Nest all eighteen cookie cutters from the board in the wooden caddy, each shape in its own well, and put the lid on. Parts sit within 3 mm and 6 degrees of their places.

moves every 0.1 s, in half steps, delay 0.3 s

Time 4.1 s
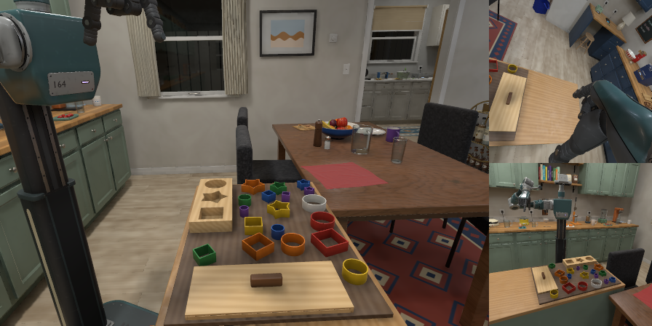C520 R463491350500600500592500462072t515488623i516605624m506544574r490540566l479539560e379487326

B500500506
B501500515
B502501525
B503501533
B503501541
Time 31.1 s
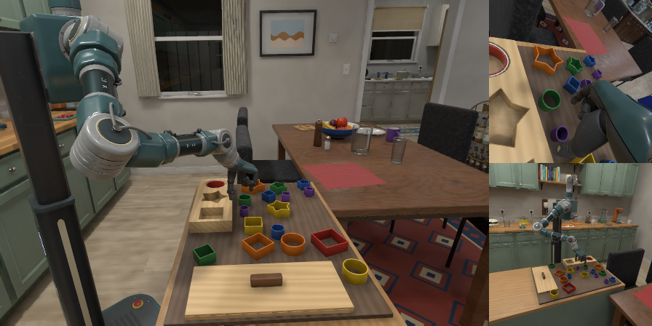C520 R502602456501600499572500569050t515503624i514590625m506544574r490540566l478539559e437537375

R567506401e538428486
R567508401e526462496
R563510403e514492503
R555510413e503520510
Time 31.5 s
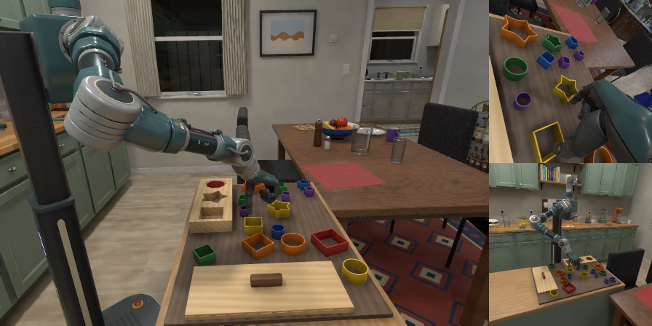C520 R516602435502600499573499569050t515503624i514591625m506544574r490540566l479540559e443520368

R549508426e501532513
R533508447
R520504467
R508500486
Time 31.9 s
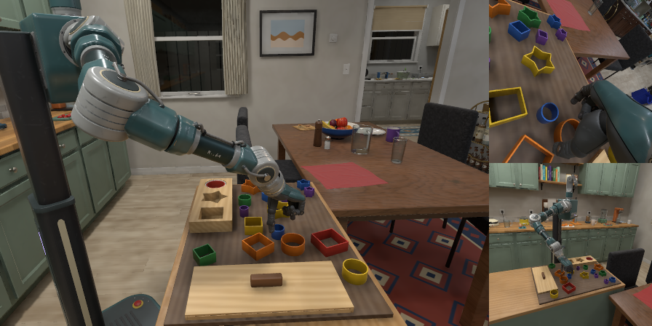C520 R530604414501600499573500568050t515503624i514590625m506544574r490540566l479540559e446516368

hold
hold
hold
hold
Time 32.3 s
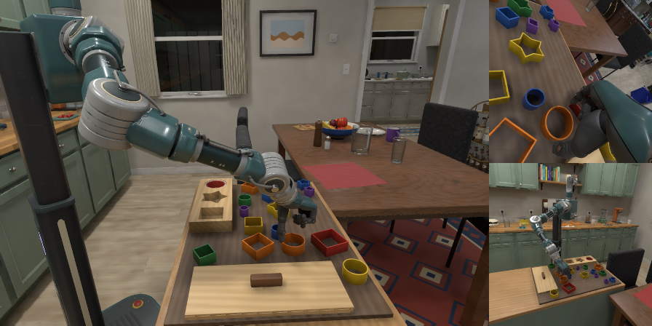C520 R534605408501600499573500569050t515503624i514591625m506544574r490540566l479540559e447521369

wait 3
R499514503
R500528504
R499532503
R499524503t500502500i501498500
R497514502500498500500t500508500i501492500
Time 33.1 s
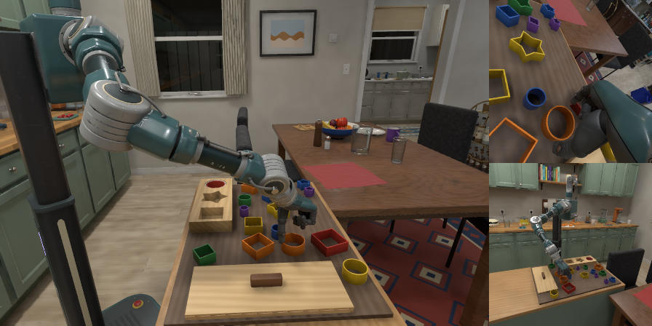C520 R534608408501600499573500569050t515503624i514590625m506544574r490540566l479540559e447522370

Rt500511500i500489500
R497498502500500500500t500507500i500495500
Rt500503500i500497500r500500499
Rt500507500i501492500m500500497r500500497l500500498
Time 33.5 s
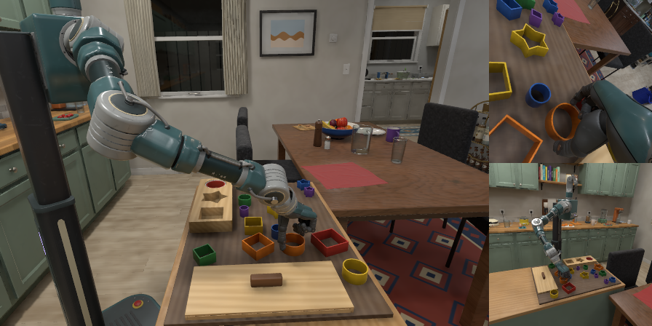C520 R535612408501600499572500569043t515507625i515586625m506544574r490540566l479540559e447526372

Rt500510500i501489500
Rm500500497r500500497l500500497
R498496501t501512499i501489499m500500497r500500497
R498486501m500500497r500500497l501500498
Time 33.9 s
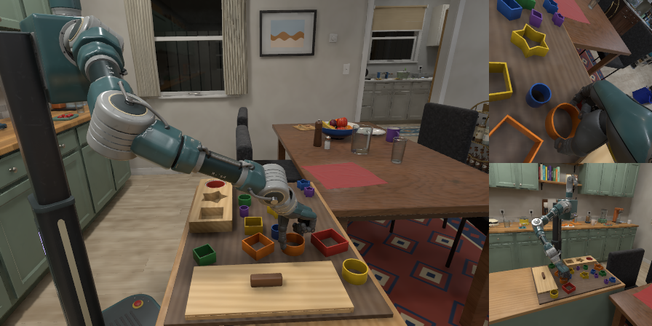C520 R535612408501600499572500569040t515509625i515583626m506544573r490540565l479540558e447526373

R498472501m500500497r500500497l501501498
R497456499m500500497r500500497l501501498
R495448503e501462483
R487456517m500500497r500501497l500500498
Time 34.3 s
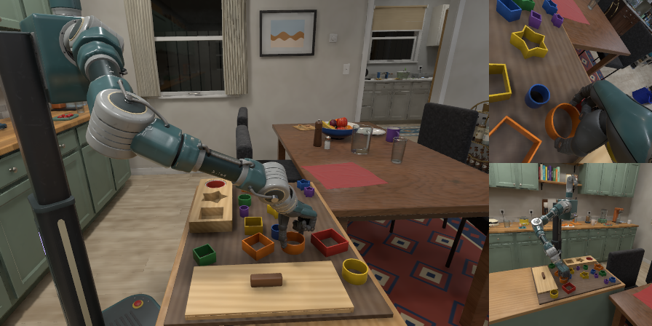C520 R535610408501600499572500569039t515510624i515583625m506544569r490540561l479540556e447526372

R474468534
R456478559m500500497l500500498e490480487
R443484579e477510493
R435490590m500501498r499501499l500501499e469534500
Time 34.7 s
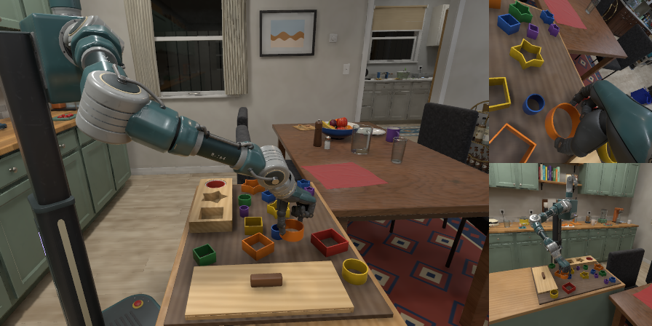C520 R533602411501600499572500569039t515510624i515583625m506544565r491541558l479540553e447518368

R432492597e475540506
R430496601e478544511
R428500602r500501499l500501499
R430500601
